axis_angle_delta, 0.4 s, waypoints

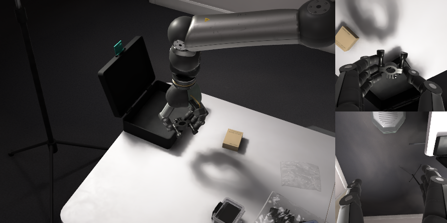R 560 8 457, 0 0 -100, 0 100 0, 126, tips 0 -75 145, 23 74 147, 0 74 147, -23 74 147. L 432 584 96, -1 -2 -100, 65 76 -2, 53, tips 0 35 145, 23 -34 147, 0 -36 147, -23 -28 146. Camera 122 1362 943, 30 -65 -69, -90 -44 3

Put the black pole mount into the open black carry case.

right position: 0.0 0.0 0.0; rotation: 0.91 -0.42 -0.01 0.1
left position: 8.2 -7.5 -0.9; rotation: 0.01 0.00 -1.00 26.3; gripper: 3.8; thumb: 0.0 -1.1 -0.2; index: 0.0 0.6 -0.1; middle: 0.0 1.0 -0.1; ring: 0.0 0.0 0.0
